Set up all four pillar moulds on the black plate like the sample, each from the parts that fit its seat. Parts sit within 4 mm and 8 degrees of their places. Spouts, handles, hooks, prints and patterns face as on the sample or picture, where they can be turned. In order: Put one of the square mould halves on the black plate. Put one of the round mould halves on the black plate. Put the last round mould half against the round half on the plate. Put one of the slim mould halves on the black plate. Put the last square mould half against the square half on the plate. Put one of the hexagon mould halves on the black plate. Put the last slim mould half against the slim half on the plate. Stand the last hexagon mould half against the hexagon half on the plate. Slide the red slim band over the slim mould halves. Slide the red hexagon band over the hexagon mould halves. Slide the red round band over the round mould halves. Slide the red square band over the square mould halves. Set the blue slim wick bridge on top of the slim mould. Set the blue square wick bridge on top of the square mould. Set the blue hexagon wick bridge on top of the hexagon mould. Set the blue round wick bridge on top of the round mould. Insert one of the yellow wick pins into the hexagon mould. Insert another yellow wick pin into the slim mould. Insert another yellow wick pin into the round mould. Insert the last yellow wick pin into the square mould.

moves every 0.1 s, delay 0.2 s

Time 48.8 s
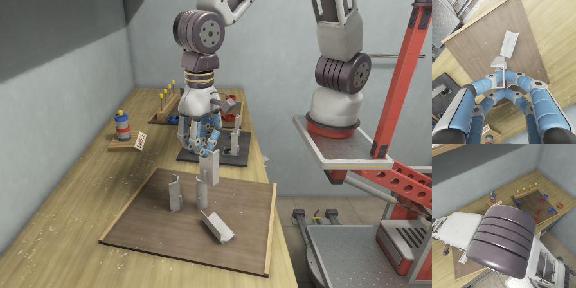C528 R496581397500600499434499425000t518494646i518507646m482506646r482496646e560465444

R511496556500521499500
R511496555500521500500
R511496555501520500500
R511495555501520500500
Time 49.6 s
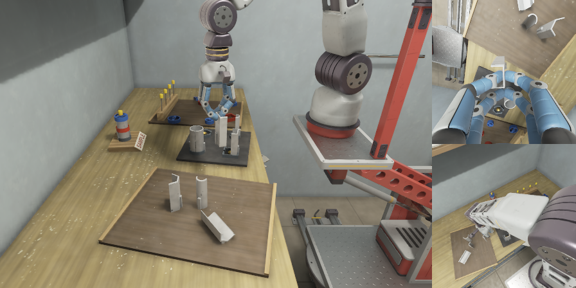C528 R505577442499600499404499473000t518494646i518507646m482506646r482496646e574455467

R510496551501519500500
R509501545501516500500
R507511536501513500500
R504526525501509500500
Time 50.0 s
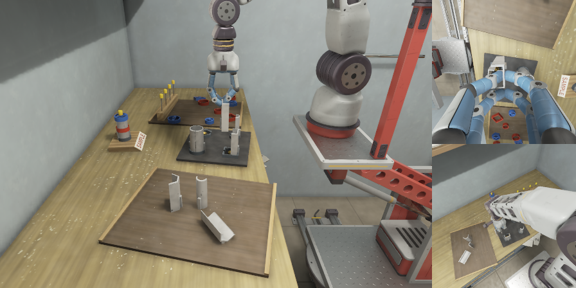C528 R509576463500600499400500502000t518494646i518507646m482506646r482496646e582452474

R502540512
R500547504
R500545500500500500500
R500535500
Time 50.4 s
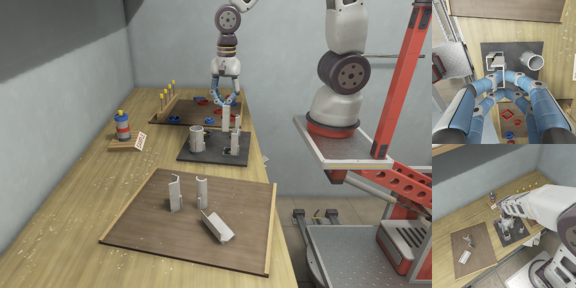C528 R511585475500600500401500515000t518494646i518507646m482506646r482496646e577454477

R500524500
R500513500
hold
hold
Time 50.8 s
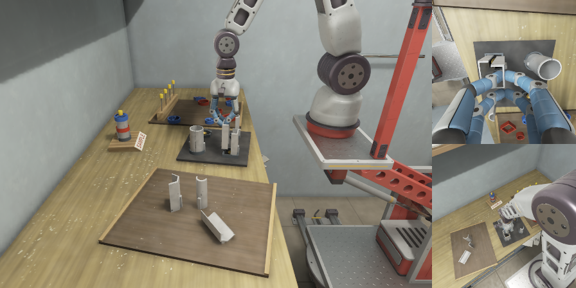C528 R511600475500600500401500515000t518494646i518507646m482506646r482496646e564458476

hold
hold
hold
hold
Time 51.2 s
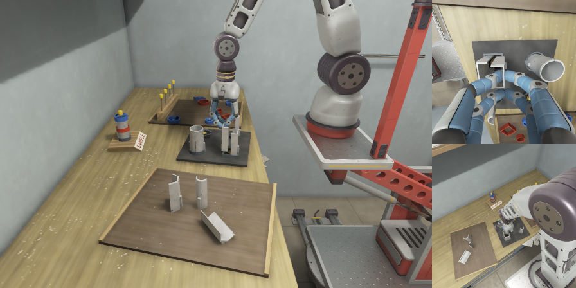C528 R511601475500600500401500515000t518494646i518507646m482506646r482496646e562458476

hold
R501501499
R503502499
R505503499499501499500
R506503500
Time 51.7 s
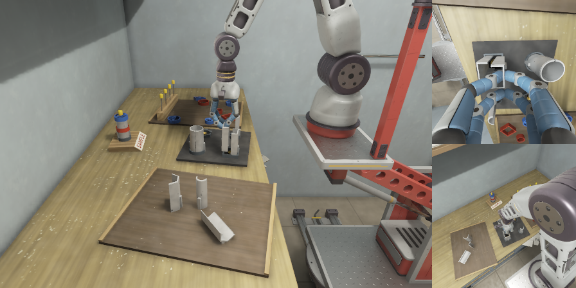C528 R511602474500600500401500515000t518494646i518507646m482506646r482496646e562458476

R505504500
R503505500
R501506499
R500506500
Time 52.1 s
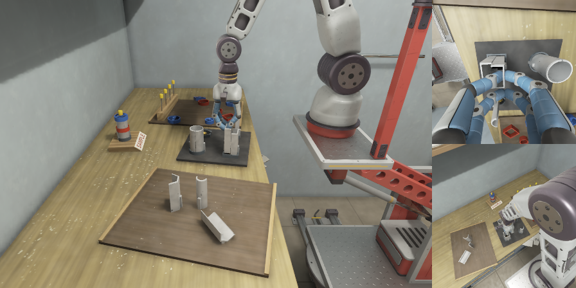C528 R513603474500600499401501516000t518494646i518507646m482506646r482496646e562459476

R500505500
R499506500
R500506500
R500504500
